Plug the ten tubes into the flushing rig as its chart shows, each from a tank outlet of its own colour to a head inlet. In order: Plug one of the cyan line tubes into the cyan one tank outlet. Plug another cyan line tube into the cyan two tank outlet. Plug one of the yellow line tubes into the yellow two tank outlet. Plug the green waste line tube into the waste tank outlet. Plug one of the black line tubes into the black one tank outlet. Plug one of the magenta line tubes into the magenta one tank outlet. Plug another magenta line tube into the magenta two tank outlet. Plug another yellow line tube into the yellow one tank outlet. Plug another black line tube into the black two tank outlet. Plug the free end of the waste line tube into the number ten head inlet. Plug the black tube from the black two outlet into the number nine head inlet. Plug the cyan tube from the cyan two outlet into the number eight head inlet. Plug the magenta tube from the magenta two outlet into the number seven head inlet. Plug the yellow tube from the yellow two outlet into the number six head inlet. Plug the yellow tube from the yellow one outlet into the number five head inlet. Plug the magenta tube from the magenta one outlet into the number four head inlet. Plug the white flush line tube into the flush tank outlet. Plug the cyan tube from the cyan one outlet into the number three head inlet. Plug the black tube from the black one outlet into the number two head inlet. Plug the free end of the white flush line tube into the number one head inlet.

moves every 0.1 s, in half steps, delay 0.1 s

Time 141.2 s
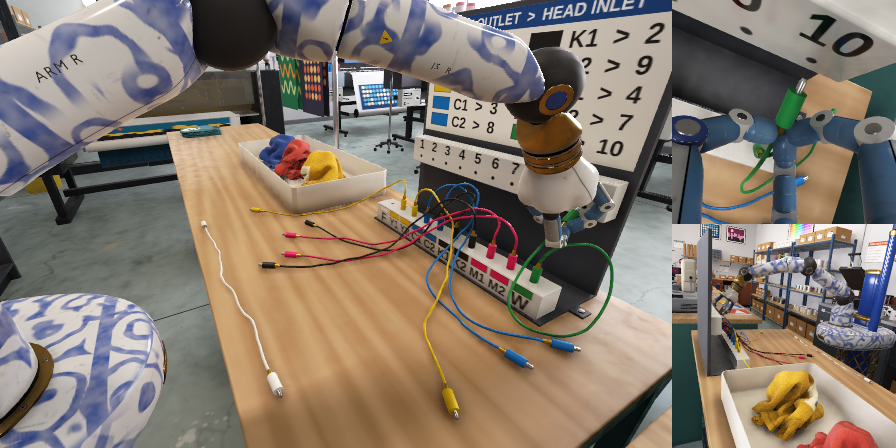C526 R586559359547585525538506408002t500486633i509505632m498502633e477487334

R513498507
R510498505
R508496505
R504494502503500494500
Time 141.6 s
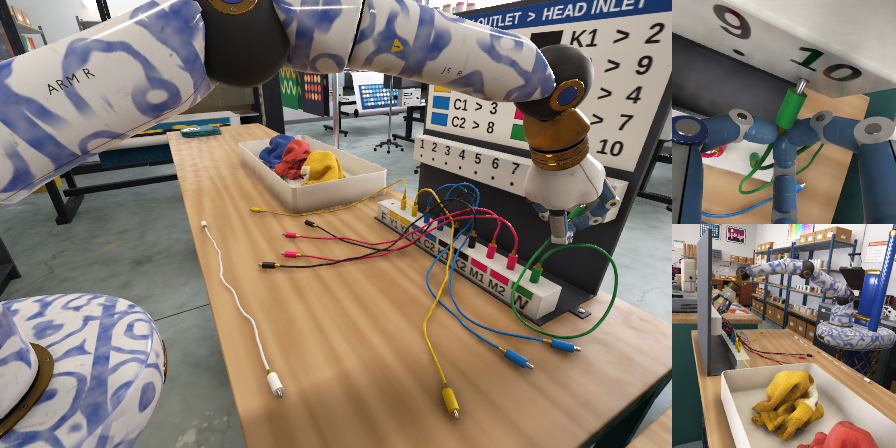C526 R589558361547585525538506408002t500486633i509505632m498502633e479490333

R500492500505500490500m507495495
R498486500508500485500t500506497i494497496m508495494
R496484500510500483500t500507496i493496495m509494493
R498482502510500481500
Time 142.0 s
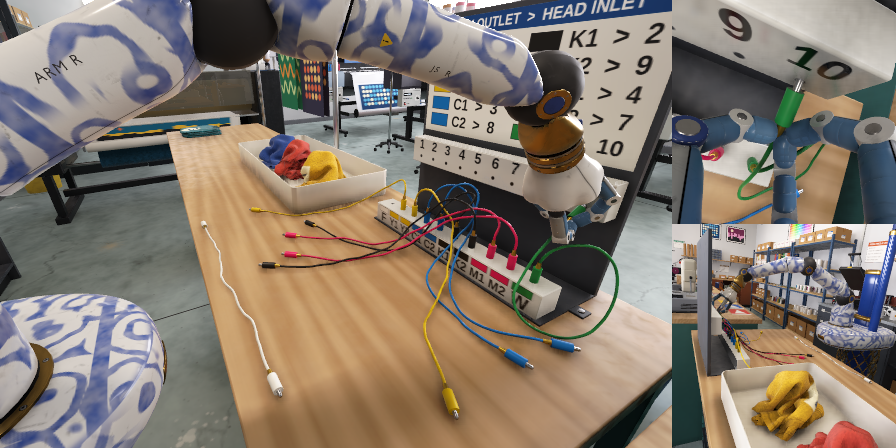C526 R588557361553580528538507408002t500486633i509505632m498502633e477486333

R500482502510500481500
R502482504508500483500t500507496
R504484502508500485500
R504488502
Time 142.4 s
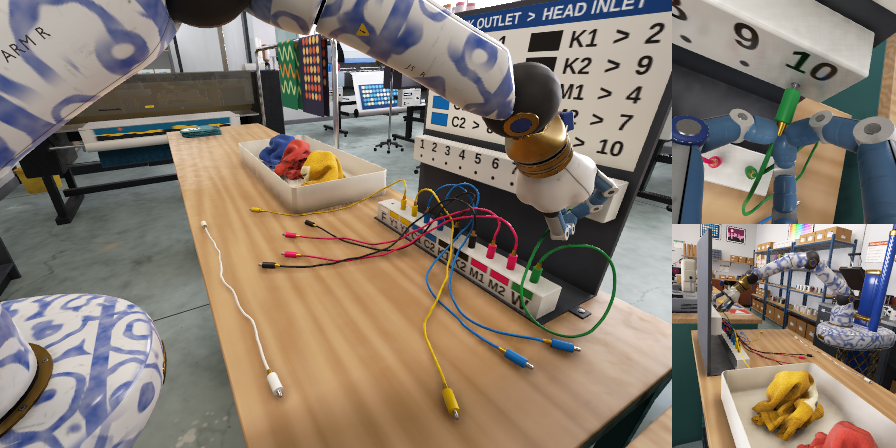C526 R588553361563570533540508409002t500486633i509505632m498502633e474478329

hold
hold
hold
hold
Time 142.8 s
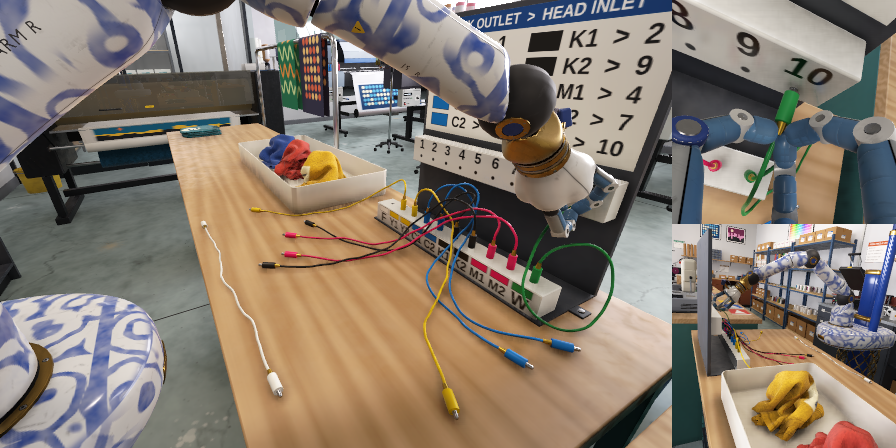C526 R588552361564568534540508409002t500486633i509505632m498502633e474476327

R508500503
R511502505
R515500506
R517500508500502498500
R517500508
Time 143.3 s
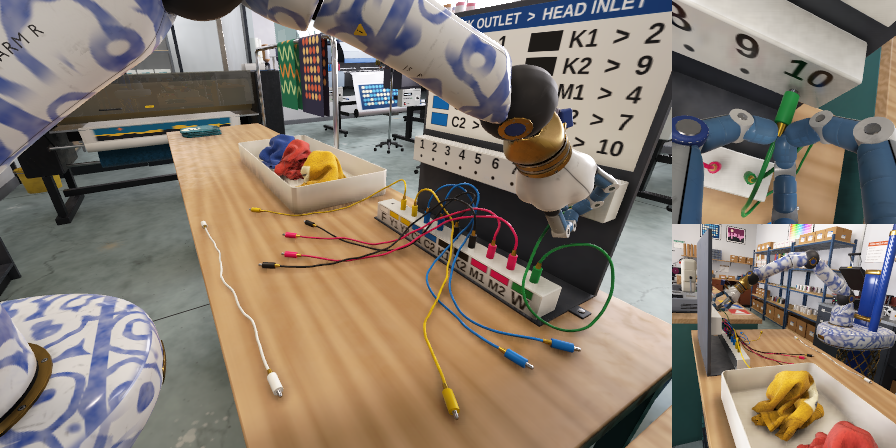C526 R589552361564569534540509409002t500486633i509505632m498502633e474477328

R515502508
R515500508
hold
hold
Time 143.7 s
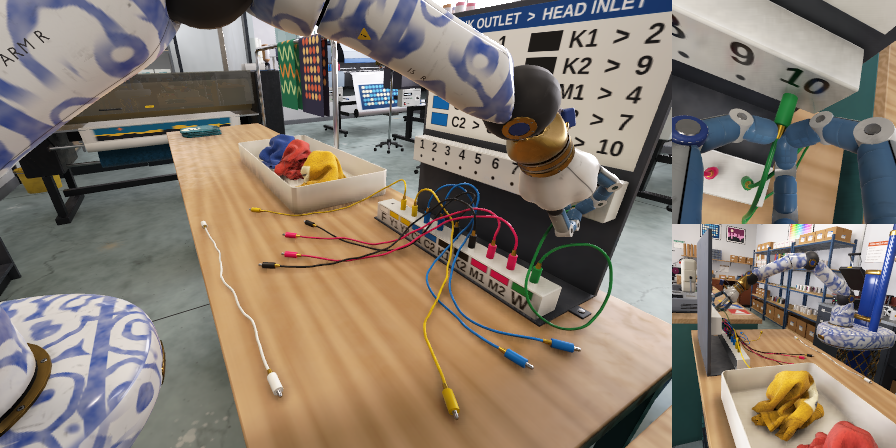C526 R590553362565568534540508409003t500486633i509505631m498503632e475479328

R506500503
R498500498t500504497i497498497m504496496
R490498495t500499499i503502500m493503499
R483492492t500495500i508504501m486507500e486482500
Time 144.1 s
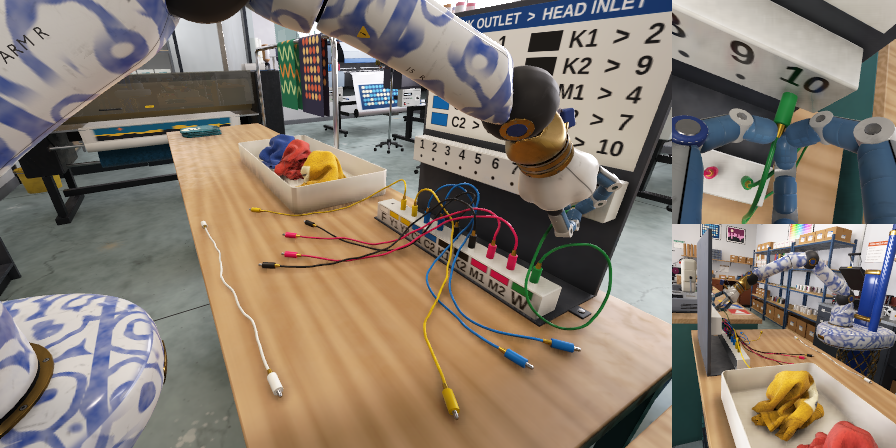C526 R589552361565568534540508409003t500485633i509505631m497503633e475478328

R473480487t500494500i508504501m485507500
R462470482498498500500
R437468473492482499500t500499500m496502501
R409472468484466498500
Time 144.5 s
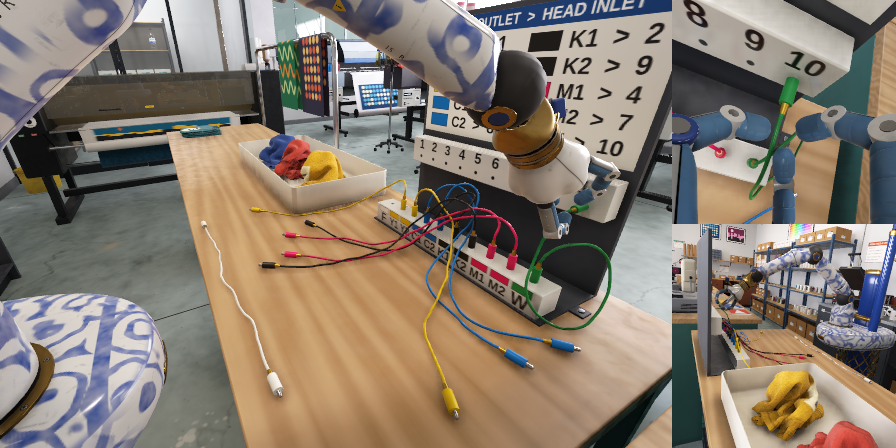C526 R583548359565568534541507409023t500480633i517509632m483510632e470471326

R391486468478450496500
R386502473472438495500
R385512481470432495500
R386516494470432497500
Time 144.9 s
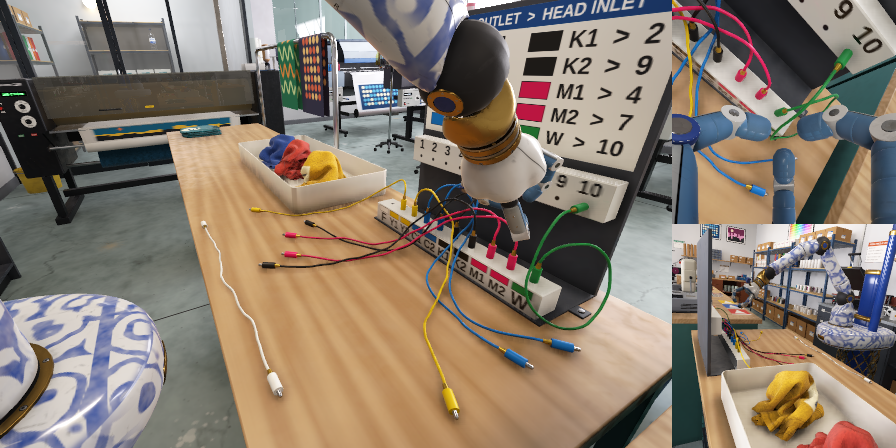C526 R560546353553572545572490431024t500480633i517510632m483510633e460457312

R390522512470432497500
R392528532470432497500
R394530545470434497500
R396530549468434495500
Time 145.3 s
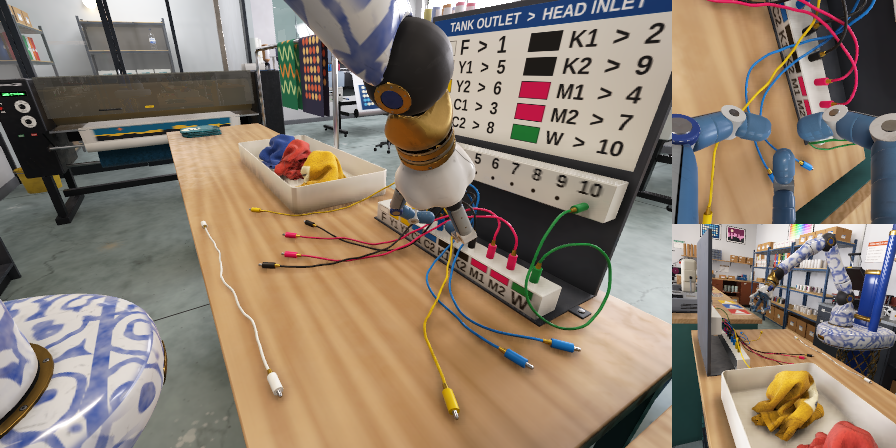C526 R536551357533580549594476476024t500480633i517510632m483510633e453451308

R396532553468432495500e476494534
R395532555468432495500
R395534555470432497500
R396532553470434495500
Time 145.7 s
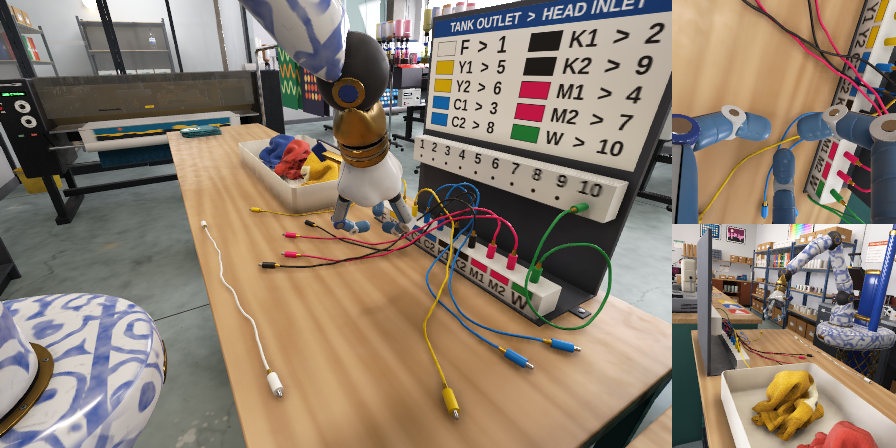C526 R513558367515590542592472529024t500480633i517510632m483510633e447449314

R396532553468434495500
R396530553468434495500
R398530553470434495500
R398532553470434495500
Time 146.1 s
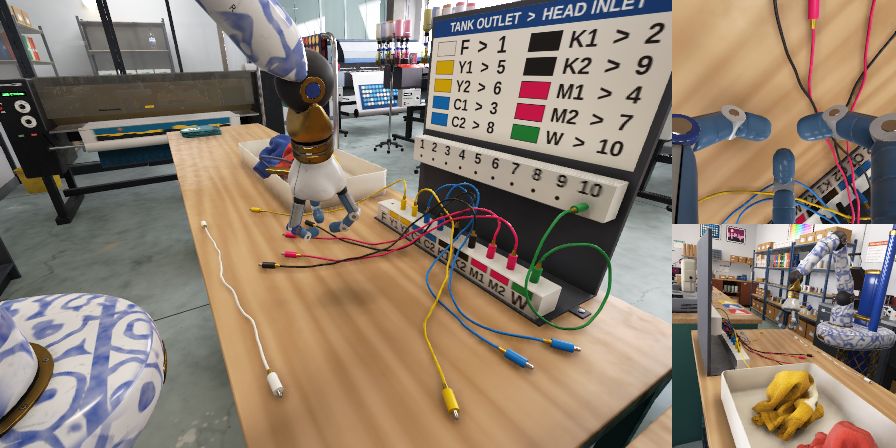C526 R491565378502597525565480574024t500480633i517510632m483510633e442450322

R404542550470436495500
R417552543472442495500
R442548532480454496500
R466540518486468496500
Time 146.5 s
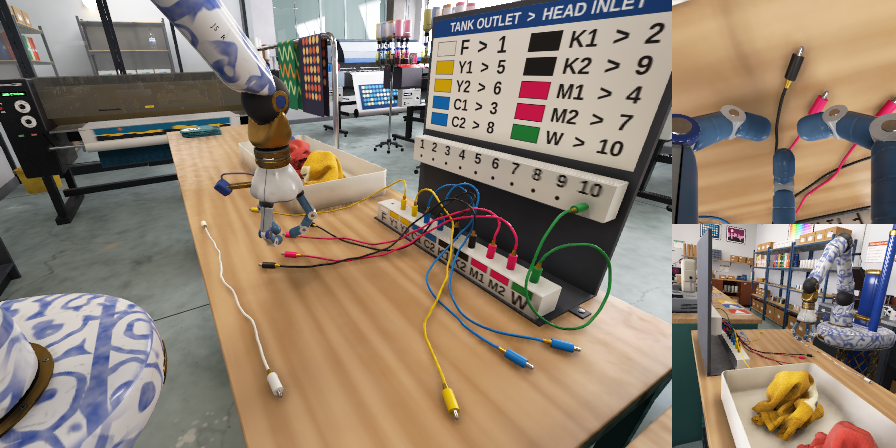C526 R472574388499600504525496597024t500480633i517510632m483510633e438454335

R483522506494484497500
R494508501
R500500500500500500500
hold
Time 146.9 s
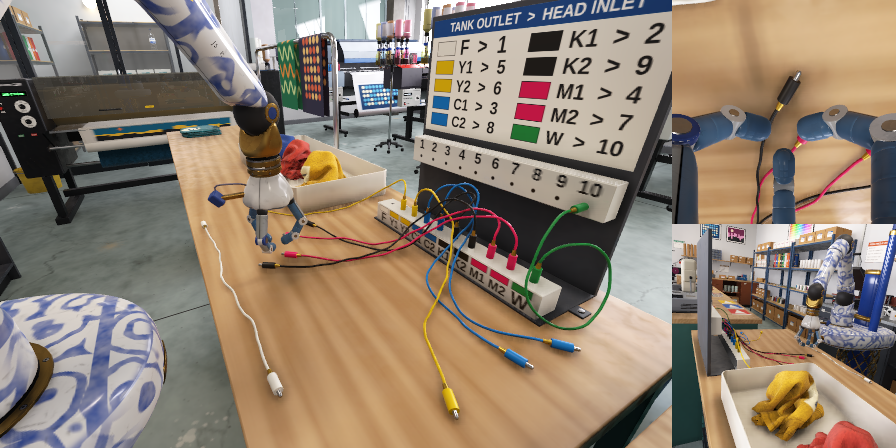C526 R468578389501600500514499599024t500480633i517510632m483510633e437457341

hold
R500522500500498500500
R500546500500496500500
R500554502500496500500
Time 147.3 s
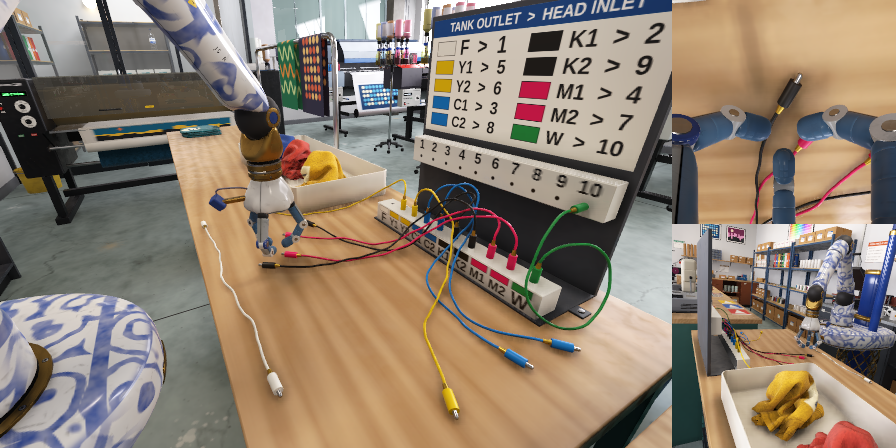C526 R469582389501600500513500599024t500480633i517510632m483510633e438458342

R500550500
R500538498502498500500
R500524500
R500510500
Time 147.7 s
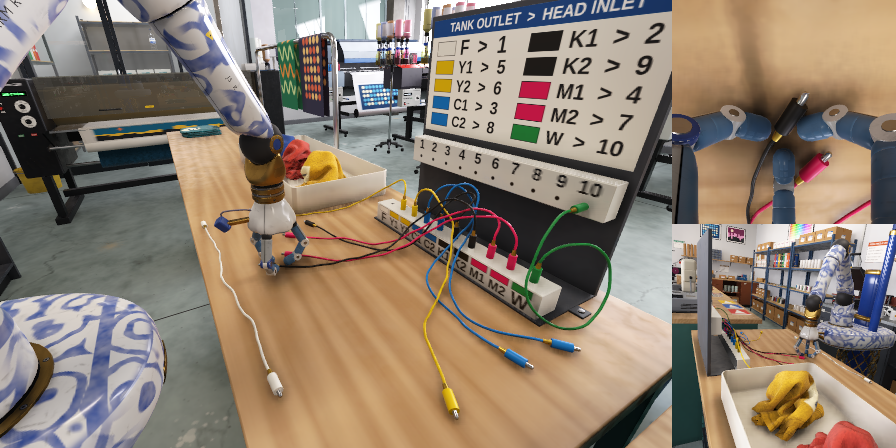C526 R469591389500600500511500599024t500480633i517510632m483510633e441463347

R500504500
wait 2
Rt500505500i496498500m504498500
hold
Rm504498500
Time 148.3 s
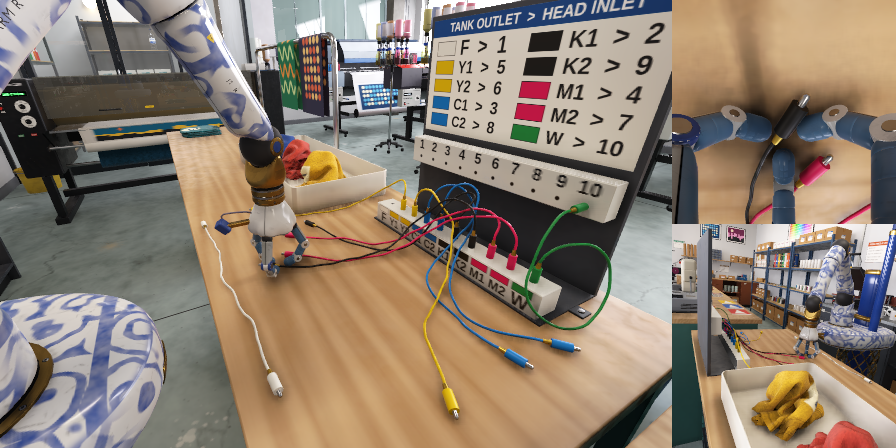C526 R469592389501600501511499599022t500482632i517509632m484509632e441464347

Rt500498501i500501501m504498501
Rm504498501
Rm504498501
Rm504498500
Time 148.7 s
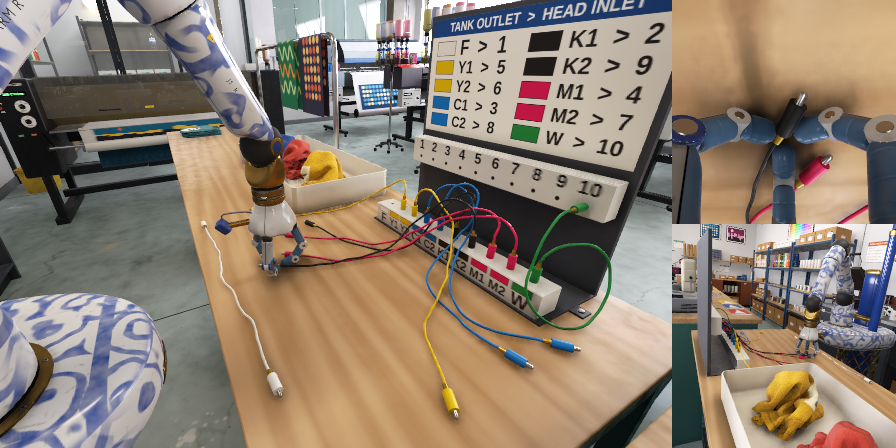C526 R469592389501600501511499599015t500484632i515508632m489506632e441464347

Rm504498500
Rm504498500
Rm504498501
Rm504498501
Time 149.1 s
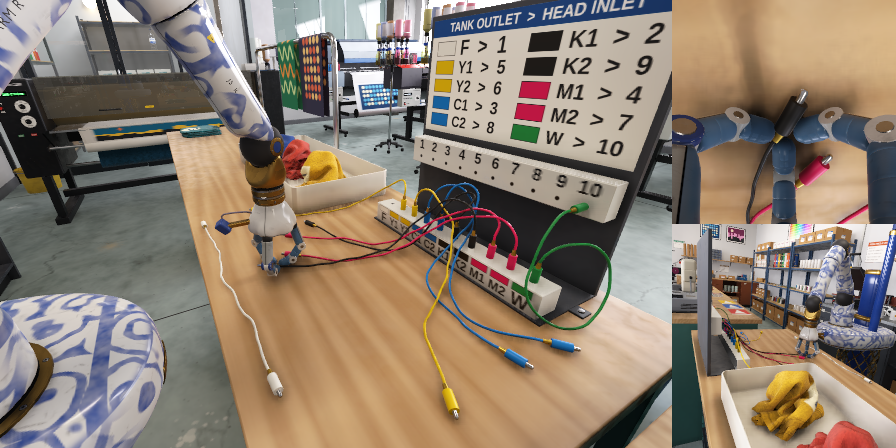C526 R469592389501600501511499599012t500484632i515508632m493504632e441464347

Rm504498501
Rm504497500
Rt500502500i498499499m501499499
Rt500504498i495497497m503498496
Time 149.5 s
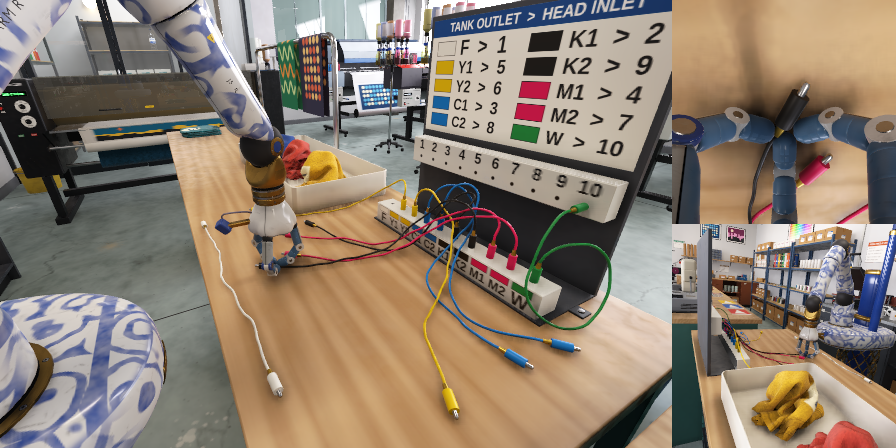C526 R469592389501600501511499599008t500483632i515509632m498502632e441464347

Rt500507497i492495495m506496494
Ri493496496
Rm506495495
Rt500505498
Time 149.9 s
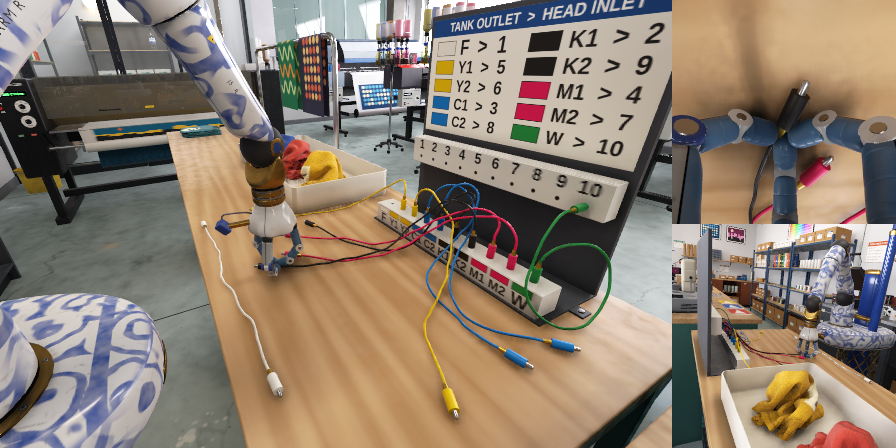C526 R469592389501600501511499599003t500486631i510506630m498502631e442464347

Rm507495495
hold
R506486497
R517460494
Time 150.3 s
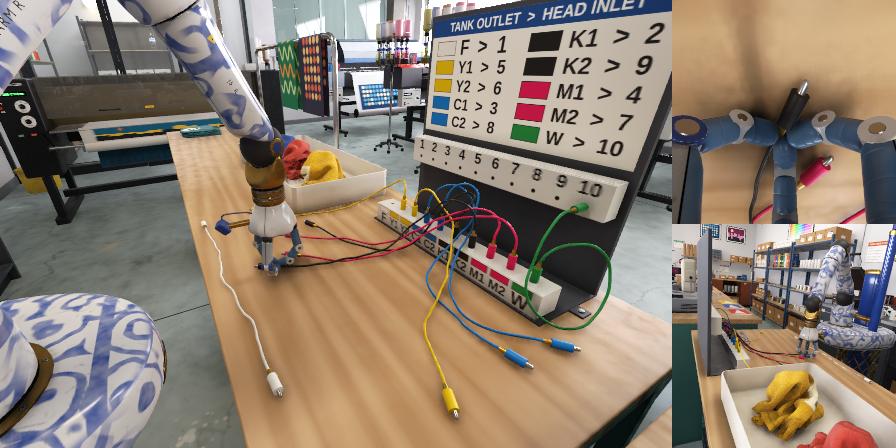C526 R469592389501600501511499599002t500486631i510506630m499502631e442464347

R529430491498508500500i496498498m506495495e487470470
R540404488496520502500t500503499i498499499m504497497e482466464
R547400489494538503500m505496497e485472468
R552412488492556503500t500504498i496498498m506496496
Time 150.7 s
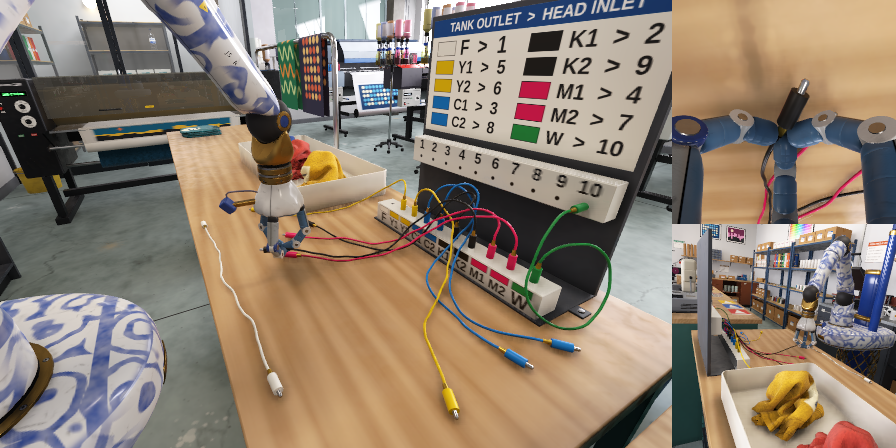C526 R474578387500600499518501598003t500486632i510506630m499502632e439458341

R560436484490566503500t500505497i495497497m506495494
R574460482490572503500t500506497i494497497m507494494
R585478477492572501500
R591486476494570497500m508494494
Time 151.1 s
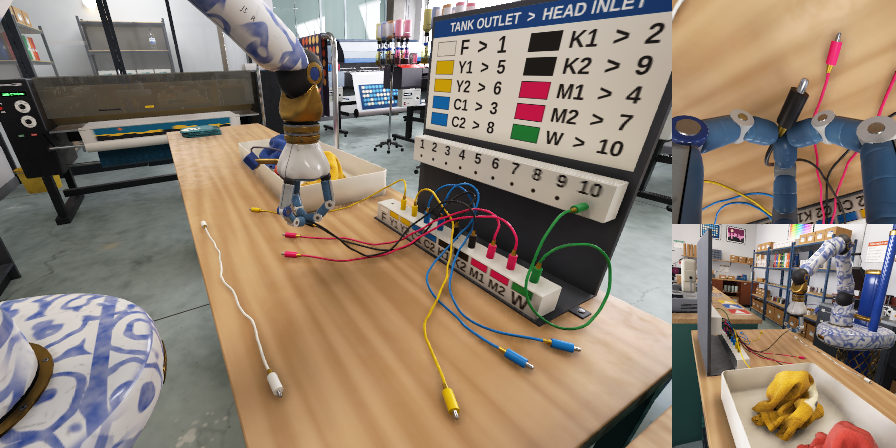C526 R487564384496600494559507580002t500487632i510506631m499502632e440457339

R591488474496570496500i494497496
R591488474497572494500t500506496m508494493
R591488474499570492500
R591488474501568490500
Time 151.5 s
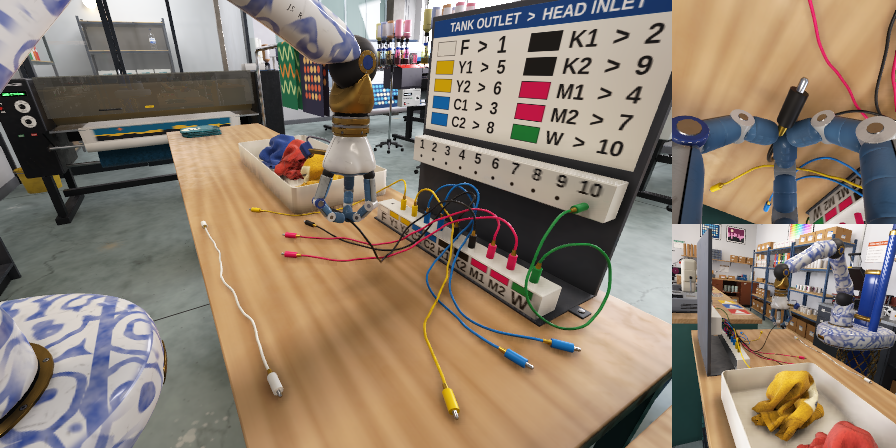C526 R506561379495600493592508539002t500487632i510505631m499502632e448464342

R589488474505568489500
R587488473512568485500
R585488475514568481500
R585488475516566480500
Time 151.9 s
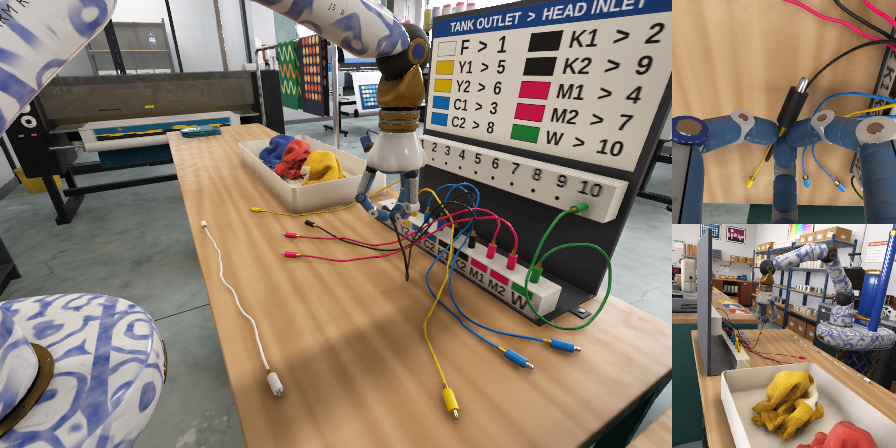C526 R526559373500600498599500489002t500487632i510505631m499502632e456469342

R583490475518564480500
R585488475520564480500
R581488475522564478500
R581488477527562477500
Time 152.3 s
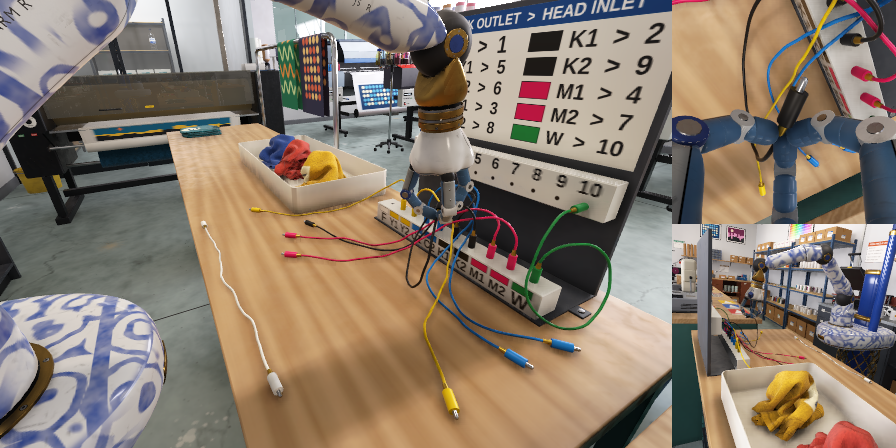C526 R544556368515599506582492443002t500487632i510505631m499502632e460471340

R579490476529560475500e506502497
R579492480531558475500e506506501
R577502496531554475500
R579516517529546477500
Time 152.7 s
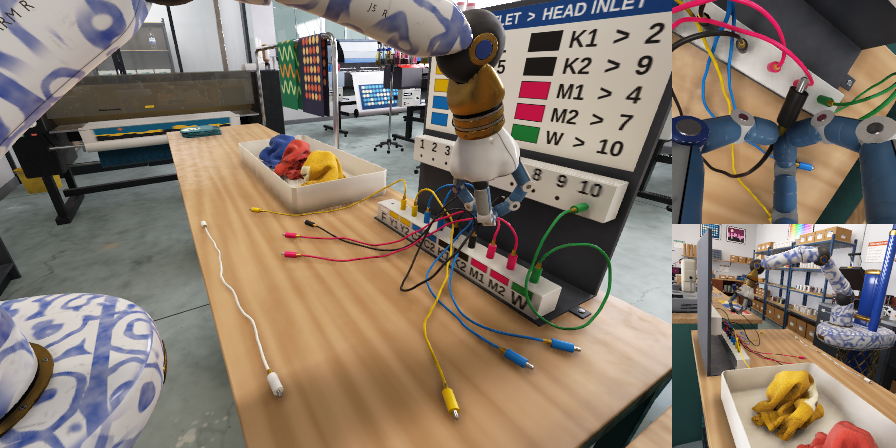C526 R562554364535592515547496412002t500487632i510505631m499502632e463473339

R571524530520532482500
R555522530509514491500
R536514520
R515506510
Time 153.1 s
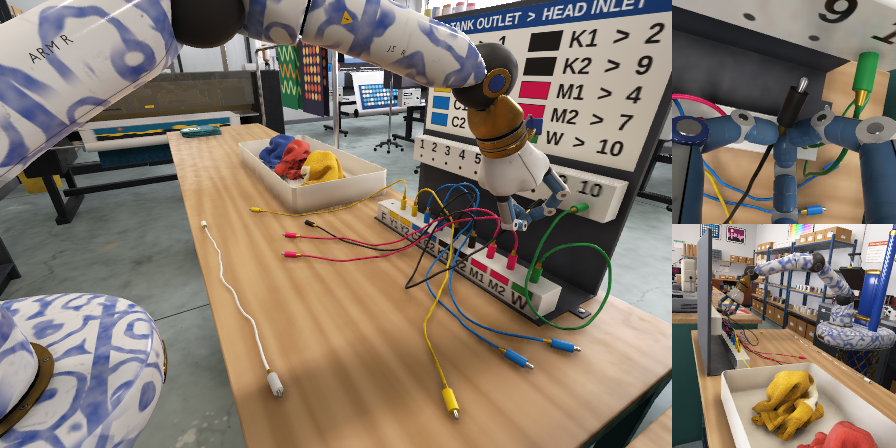C526 R577558368549586517524506403002t500487632i510505631m499502632e469483342

Rt500505497i495497497m507495494
R498500500502500498500t500504499i497499499m505496497
R500500500t500503499i498499499m504497497
hold
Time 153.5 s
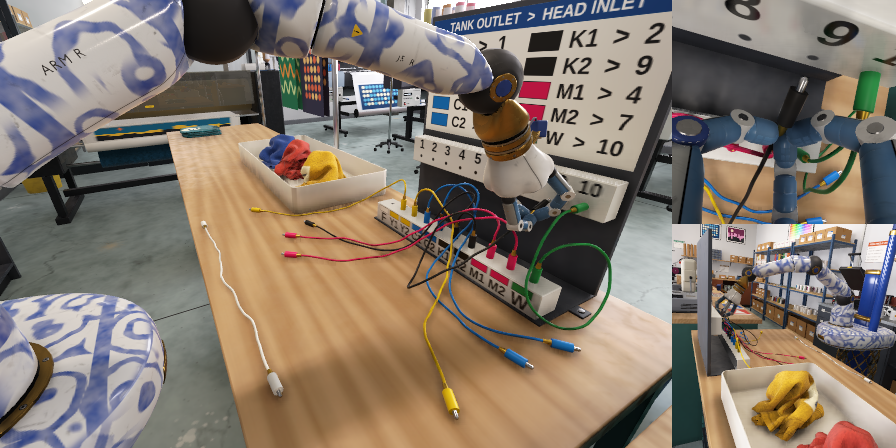C526 R579559370549585518524506403002t500487633i510505631m499502633e471485342

Rt500504498
Rm504496496
R502498500
R508496501
R512494503
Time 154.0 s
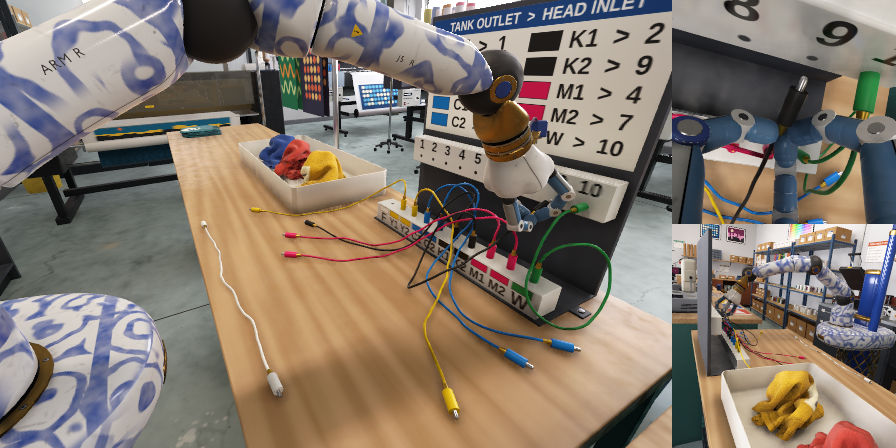C526 R579559370550585518524506403003t500487633i511506632m499502633e471485342

R512498503
R511498505
R510498505
R506496503500500496500
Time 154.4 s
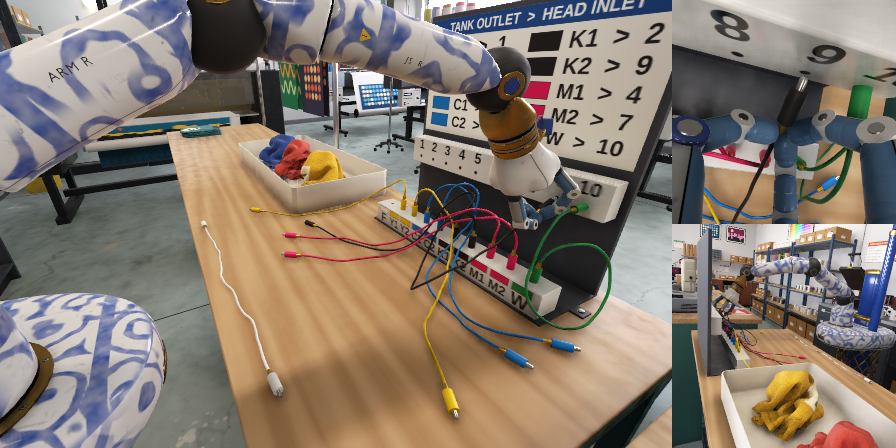C526 R582558371550585518524506403003t500487633i511506632m499502633e473488341

R502494500503498492500
R498490498507498487500
R500486498510498483500i496498498m506495496
R500484498510498481500t500505497i495497497m507495495
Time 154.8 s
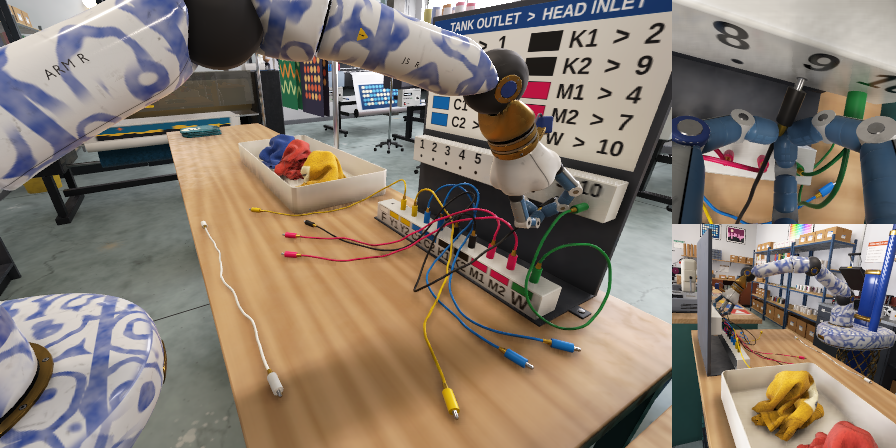C526 R582557371554582520525507403003t500487633i511506632m498503633e471485341

R502484496510498481500m507494494
R504484496510498481500t500506496i494497496m508494493
R504486498510498483500t500507496i493497496m509493492
R504488500507500487500i493496495
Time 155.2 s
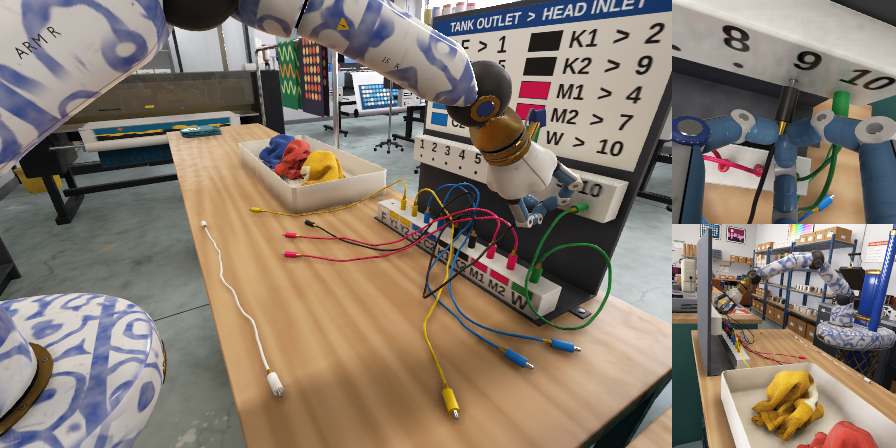C526 R582554370564572527528511405002t500487633i510505632m498502633e469477336

hold
R504496500500500498500
R504498500
hold
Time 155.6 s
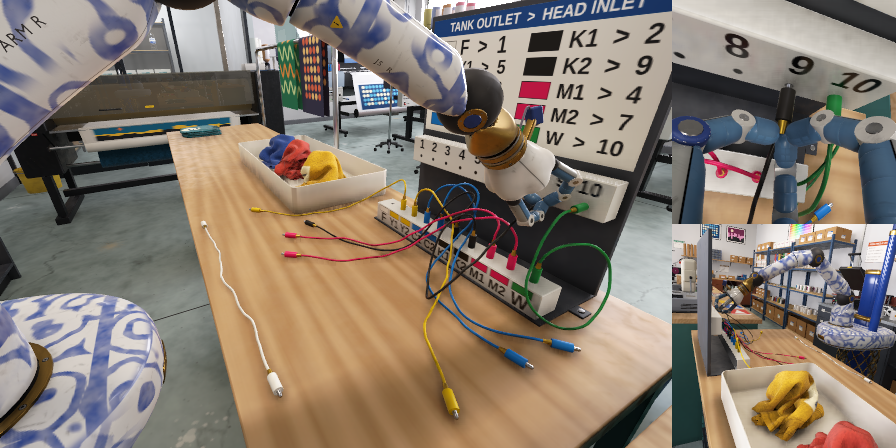C526 R583553370568568529529512405002t500487633i510505631m499502633e469474333

R506498501
R510498503
R511498505
R515498508t500507496
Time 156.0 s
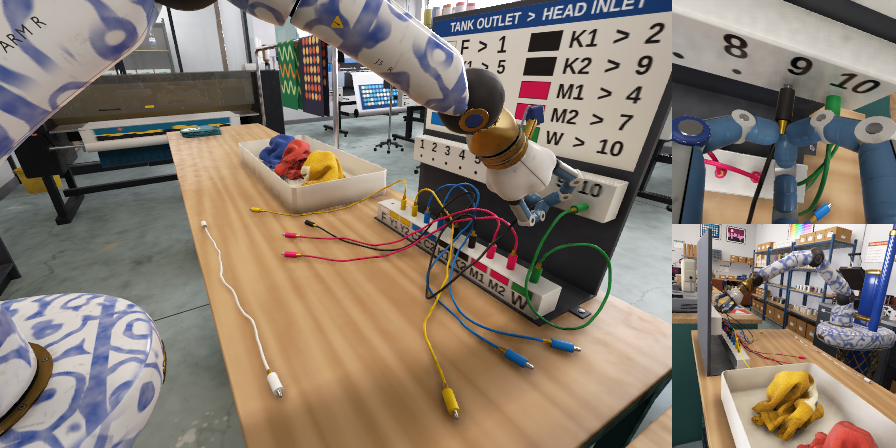C526 R583553370567568529529512405002t500487633i510505631m499502633e469475333

R517500508m509493493
R519500508
R519500508
hold
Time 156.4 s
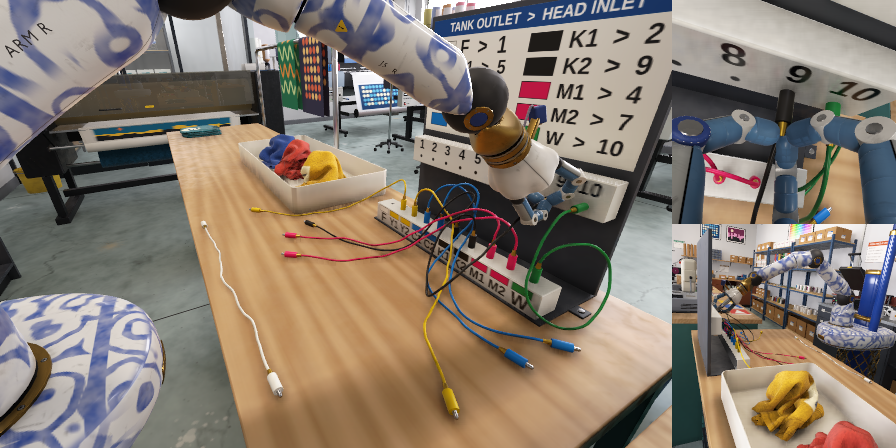C526 R584553371567568529529512405002t500487632i510505631m499503632e470477334

hold
hold
hold
hold
